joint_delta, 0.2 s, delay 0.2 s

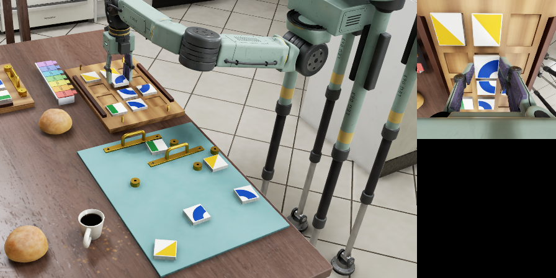R joints -2 102 93 93 78 86 3, 616 -380 50, 0 0 -100, -100 5 0, 49. Torso joints 573. Base. Camera 1369 1023 986, -51 -63 -59, -82 57 11

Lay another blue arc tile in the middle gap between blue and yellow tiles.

R502492508501509492503494 B500500500
